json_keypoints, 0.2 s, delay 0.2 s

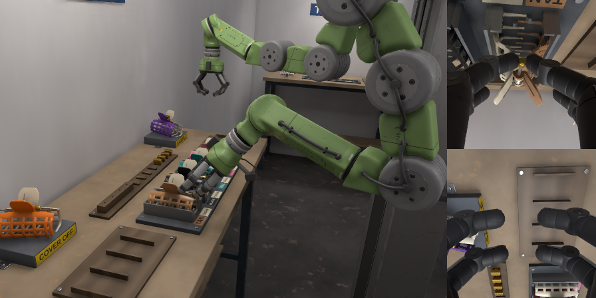R 524 -439 1032, 0 0 -100, -100 0 0, 26, tips 18 -21 131, 18 21 131, -18 20 130, -18 -20 130. L 386 152 940, 64 5 -77, -7 100 1, 4, tips 18 10 147, 18 -10 146, -18 -40 147, -18 41 147. Base. Camera 127 899 1333, 23 -91 -35, -96 -26 4
{"right": {"points": [523.7, -439.3, 1151.7, 546.8, -438.9, 1031.8, 501.0, -439.0, 1031.7], "thumb": [18.4, -20.7, 130.9], "index": [18.4, 21.0, 130.9], "middle": [-18.4, 20.4, 130.1], "ring": [-18.4, -20.4, 130.3]}, "left": {"points": [309.3, 146.1, 1031.8, 385.2, 164.1, 939.8, 386.9, 140.0, 939.6], "thumb": [17.6, 10.3, 146.8], "index": [18.4, -9.9, 146.4], "middle": [-18.4, -40.4, 147.0], "ring": [-18.4, 41.2, 147.0]}, "base": [0.0, 0.0, 0.000]}

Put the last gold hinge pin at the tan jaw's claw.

{"right": {"points": [523.2, -439.0, 1152.0, 546.4, -438.8, 1032.1, 500.5, -438.9, 1032.0], "thumb": [18.4, -21.1, 131.2], "index": [18.4, 21.0, 131.3], "middle": [-18.4, 20.6, 130.2], "ring": [-18.4, -19.7, 130.2]}, "left": {"points": [311.3, 146.0, 1031.1, 387.3, 161.9, 939.0, 388.7, 141.9, 938.9], "thumb": [17.5, 5.4, 145.0], "index": [18.4, -2.6, 143.4], "middle": [-18.4, -40.7, 147.0], "ring": [-18.4, 41.5, 147.0]}, "base": [-0.2, 0.0, 0.000]}
